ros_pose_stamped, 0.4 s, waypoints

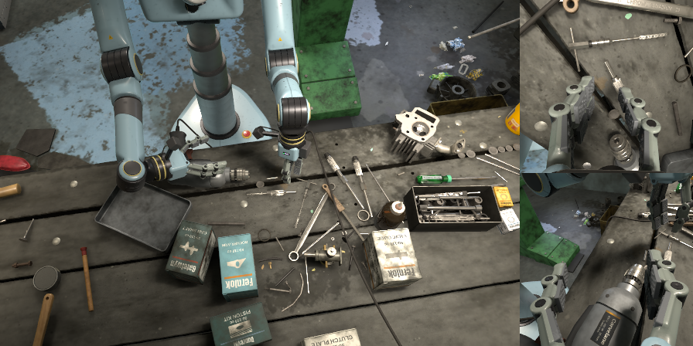R 548 60 122, -42 84 -34, 89 45 0, 85. L 603 264 72, 23 0 -97, 86 -48 21, 30. Camera 1063 175 1019, -45 0 -90, 5 100 -2
right_pose: {position: {x: 0.5482, y: 0.0597, z: 0.1223}, orientation: {x: -0.428, y: -0.698, z: -0.302, w: 0.488}}
right_gripper: {position: 0.0848}
left_pose: {position: {x: 0.6031, y: 0.2637, z: 0.0719}, orientation: {x: 0.853, y: 0.508, z: 0.101, w: 0.061}}
left_gripper: {position: 0.0299}

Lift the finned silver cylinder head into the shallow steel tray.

right_pose: {position: {x: 0.5481, y: 0.0600, z: 0.1224}, orientation: {x: -0.428, y: -0.698, z: -0.302, w: 0.488}}
left_pose: {position: {x: 0.5393, y: 0.3255, z: 0.0689}, orientation: {x: 0.953, y: 0.260, z: 0.142, w: 0.055}}
left_gripper: {position: 0.0374}
